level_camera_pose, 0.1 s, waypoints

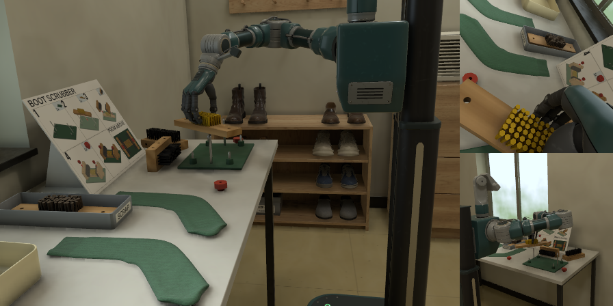R -84 254 1285, 13 99 -3, -72 7 -69, 40, tips 16 18 124, 21 74 125, 4 73 125, -12 73 122, -27 71 109. Base. Camera 1176, -1 27 96, 100 5 0
R479564571513599497428507431040t500500500i500500500m500500500r500500500l500500500 B500500500

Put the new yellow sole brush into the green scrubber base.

R483564590511599491403508477026t499534489i499481495m500489497r500496499l501498499
